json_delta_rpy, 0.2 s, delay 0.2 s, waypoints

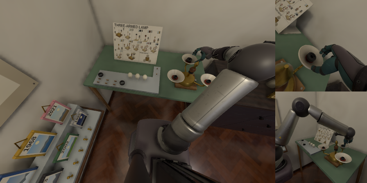R 658 -213 931, 27 10 -96, 89 35 29, 53, tips 31 19 126, 25 90 125, 7 84 127, -10 39 69, -21 39 60. Base. Camera 8 162 1427, 49 7 -87, 14 -99 0

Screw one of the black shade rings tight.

{"arm": {"position": {"x": 0.7, "y": 1.3, "z": -0.5}, "rotation": {"roll": 0.2, "pitch": 0.3, "yaw": 0.1}, "grip": 0.48, "thumb": {"thumb_x": 37.6, "thumb_y": 67.9, "thumb_z": -39.2}, "index": {"index_x": 1.5, "index_y": 50.9, "index_z": -26.0}, "middle": {"middle_x": -1.5, "middle_y": 62.4, "middle_z": -18.3}, "ring": {"ring_x": -6.5, "ring_y": 73.0, "ring_z": 45.2}, "little": {"little_x": -12.0, "little_y": 42.2, "little_z": 39.6}}, "base": {"forward": 0.2, "left": -0.1, "turn_left": 0.0}}
